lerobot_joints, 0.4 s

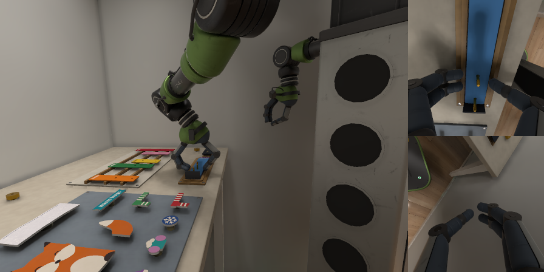R joints 1 -38 124 0 -94 -2, 277 -224 133, 53 0 -85, 85 0 53, 6, tips 0 -13 146, 12 11 147, -12 11 147. L joints -7 -16 89 31 -100 49, 276 139 9, -1 -1 -100, -71 -71 2, 41, tips 0 29 129, 12 -28 131, -12 -28 131. Torso joints 841. Base. Camera -231 466 218, 80 -57 -17, -58 -81 -3
{"right_j1.pos": 1.4, "right_j2.pos": -38.1, "right_j3.pos": 124.4, "right_j4.pos": -0.2, "right_j5.pos": -94.0, "right_j6.pos": -1.5, "right_grip.pos": 5, "right_thumb_x.pos": 0.0, "right_thumb_y.pos": -12.5, "right_thumb_z.pos": 145.7, "right_index_x.pos": 11.5, "right_index_y.pos": 11.0, "right_index_z.pos": 146.8, "right_middle_x.pos": -11.5, "right_middle_y.pos": 11.0, "right_middle_z.pos": 146.8, "left_j1.pos": -6.5, "left_j2.pos": -15.9, "left_j3.pos": 88.9, "left_j4.pos": 31.5, "left_j5.pos": -99.5, "left_j6.pos": 49.3, "left_grip.pos": 32, "left_thumb_x.pos": 0.0, "left_thumb_y.pos": 29.5, "left_thumb_z.pos": 129.4, "left_index_x.pos": 11.5, "left_index_y.pos": -28.2, "left_index_z.pos": 130.8, "left_middle_x.pos": -11.5, "left_middle_y.pos": -28.2, "left_middle_z.pos": 130.7, "t1.pos": 841.4, "forward.pos": 0.0, "left.pos": 0.0, "turn_left.pos": 0.0}

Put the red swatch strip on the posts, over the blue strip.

{"right_j1.pos": 1.5, "right_j2.pos": -38.1, "right_j3.pos": 124.4, "right_j4.pos": -0.2, "right_j5.pos": -94.0, "right_j6.pos": -1.5, "right_grip.pos": 5, "right_thumb_x.pos": 0.0, "right_thumb_y.pos": -12.8, "right_thumb_z.pos": 145.8, "right_index_x.pos": 11.5, "right_index_y.pos": 10.2, "right_index_z.pos": 145.9, "right_middle_x.pos": -11.5, "right_middle_y.pos": 10.2, "right_middle_z.pos": 145.9, "left_j1.pos": -6.5, "left_j2.pos": -16.6, "left_j3.pos": 91.3, "left_j4.pos": 31.6, "left_j5.pos": -101.1, "left_j6.pos": 50.3, "left_grip.pos": 34, "left_thumb_x.pos": 0.0, "left_thumb_y.pos": 30.8, "left_thumb_z.pos": 129.3, "left_index_x.pos": 11.5, "left_index_y.pos": -29.8, "left_index_z.pos": 130.7, "left_middle_x.pos": -11.5, "left_middle_y.pos": -29.8, "left_middle_z.pos": 130.6, "t1.pos": 841.5, "forward.pos": 0.0, "left.pos": -0.1, "turn_left.pos": 0.0}
